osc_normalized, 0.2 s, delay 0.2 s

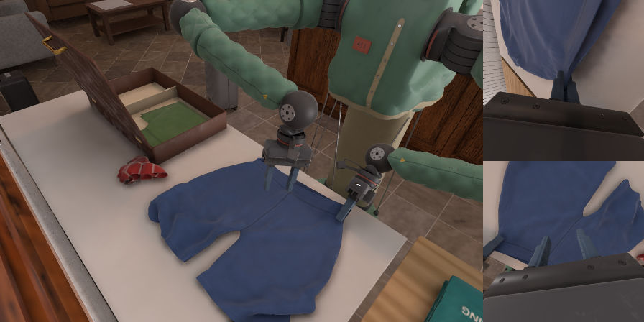R 709 88 179, 25 6 -97, 77 -61 16, 50. L 552 219 31, 71 0 -71, -71 0 -71, 3. Base. Camera 1146 394 736, -52 -53 -67, -72 69 1

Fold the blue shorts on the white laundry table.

[0.171, 0.191, -0.055, 0.046, 0.013, -0.103, 0.09, 0.000, 0.000, 0.000, 0.000, 0.000, 0.000, 1.00, 0.000, 0.000, 0.000]
